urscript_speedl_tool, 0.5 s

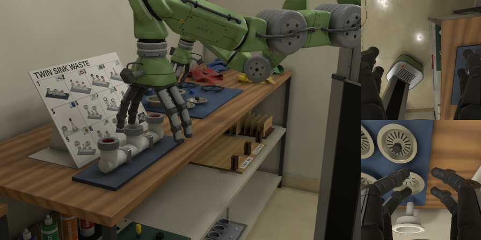R -21 367 1625, -26 96 11, -40 -1 -91, 32, tips 18 -24 147, 18 24 146, -18 24 147, -18 -24 147. L -55 280 823, 0 100 0, -83 0 56, 126, tips 18 74 147, 18 -74 147, -18 -74 147, -18 74 147. Base. Camera 492, 0 31 95, 100 0 0

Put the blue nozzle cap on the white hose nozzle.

speedl(in_tool([-0.034, -0.235, 0.054, 0.17, -0.14, 0.50]), a=5) # right
rq_move(190) # right
set_thumb([0.000, 0.000, 0.000]) # right
set_index([0.000, 0.000, 0.000]) # right
set_middle([0.000, 0.000, 0.000]) # right
set_ring([0.000, 0.000, 0.000]) # right
speedl(in_tool([-0.001, 0.001, 0.000, 0.00, 0.00, 0.00]), a=5) # left
rq_move(0) # left
set_thumb([0.000, 0.000, 0.000]) # left
set_index([0.000, 0.000, 0.000]) # left
set_middle([0.000, 0.000, 0.000]) # left
set_ring([0.000, 0.000, 0.000]) # left
set_base([0.000, 0.000, 0.000])
